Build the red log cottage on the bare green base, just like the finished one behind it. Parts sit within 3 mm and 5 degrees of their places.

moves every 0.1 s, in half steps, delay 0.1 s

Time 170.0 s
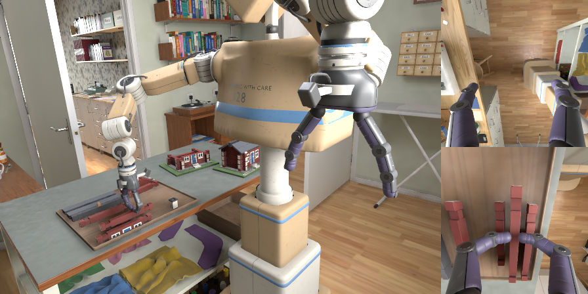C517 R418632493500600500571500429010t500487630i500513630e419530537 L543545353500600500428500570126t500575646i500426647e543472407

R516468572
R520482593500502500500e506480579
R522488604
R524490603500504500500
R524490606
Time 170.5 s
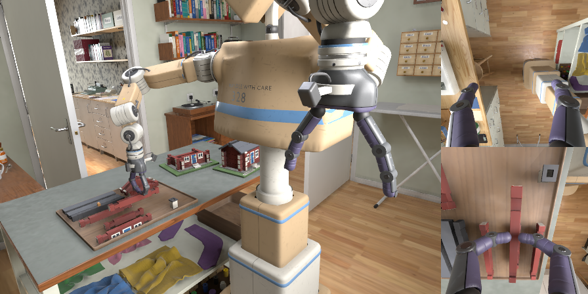C517 R422624512500600499570500428010t500487630i500513630e420524557 L544545353500600500428500570126t500575646i500426647e543472407

R524490606
R525490607502502499500
R525490604502504499500
R524490606
R521490603500502500500
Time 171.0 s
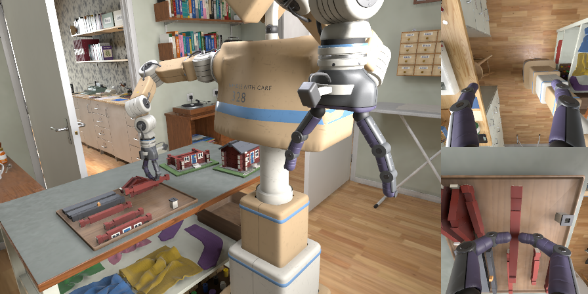C517 R427622540500600500568500426010t500487630i500513630e432519583 L543545353500600500428500570126t500575646i500426647e543472407

R522490604500502500500
R525490607500504500500e578472568
R525490604501504502500e580476558
R522492601e576476546
R521494597501502502500e565478534
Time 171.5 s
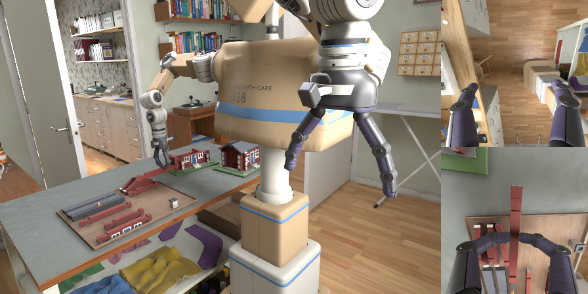C517 R433621567500600500566500425010t500487630i500513630e452512602 L544545354500600500428500570126t500575646i500426647e543472407

R520498585500502500500
R515502558
R509502532
R505500512
R503498503
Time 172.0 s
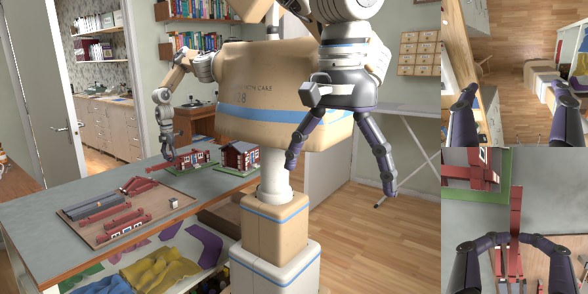C517 R436621586500600500565500424010t500487630i500513630e463508607 L544545354500600500428500570126t500575646i500426647e543472406

hold
hold
hold
Re482488491
Re472476485
Re465472480
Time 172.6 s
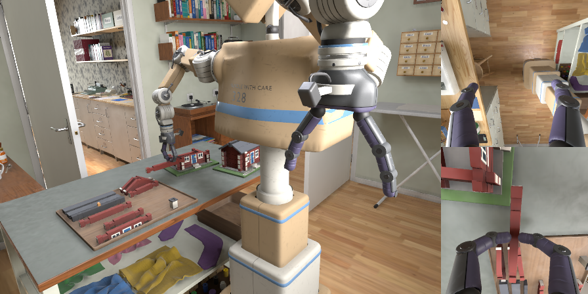C517 R436621586500600500565500424010t500487630i500513630e462507607 L544545354500600500428500570126t500575646i500426647e543472406

Re466474479
Re464476476
Re468480477
Re471482478
Re471484478
